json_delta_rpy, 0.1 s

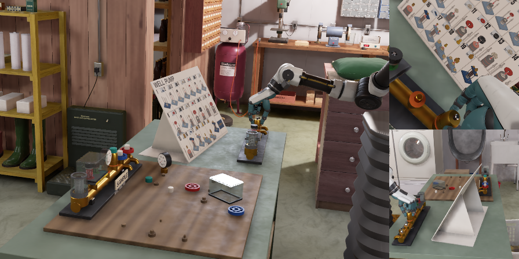R 487 -467 969, -1 0 -100, 99 17 -1, 9, tips 14 30 124, 15 64 125, 7 44 67, -9 40 60, -21 40 54. Base. Camera 385 1463 1482, 17 -94 -28, -98 -19 4

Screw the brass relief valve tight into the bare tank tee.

{"arm": {"rotation": {"roll": -0.1, "pitch": 0.0, "yaw": -9.8}, "grip": 0.00, "middle": {"middle_x": 0.1, "middle_y": 0.1, "middle_z": -1.8}, "ring": {"ring_x": 0.1, "ring_y": 0.9, "ring_z": -2.5}, "little": {"little_x": -0.2, "little_y": 0.3, "little_z": -1.2}}}
